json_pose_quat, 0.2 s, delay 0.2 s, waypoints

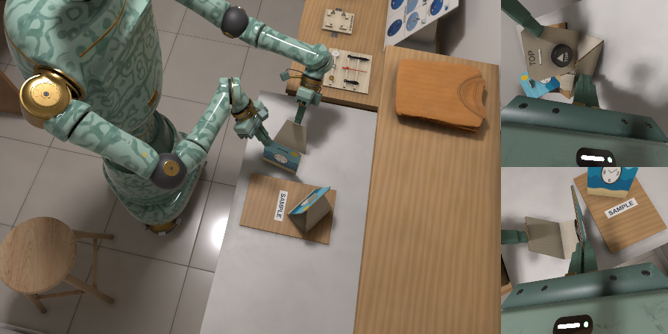R 525 5 901, 61 -12 -78, -11 -99 7, 2. L 591 116 871, -1 -70 -71, 9 71 -70, 0. Base. Camera 661 -557 2029, -12 38 -92, 94 35 2
{"right": {"position": [0.525, 0.005, 0.901], "rotation": [0.052, 0.944, -0.039, 0.324], "gripper": 0.002}, "left": {"position": [0.591, 0.116, 0.871], "rotation": [0.013, 0.041, 0.924, -0.380], "gripper": 0.000}, "base": [0.000, 0.000, 0.000]}

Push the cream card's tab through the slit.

{"right": {"position": [0.526, 0.005, 0.901], "rotation": [0.053, 0.944, -0.038, 0.324], "gripper": 0.003}, "left": {"position": [0.587, 0.063, 0.868], "rotation": [0.014, 0.041, 0.924, -0.379], "gripper": 0.001}}
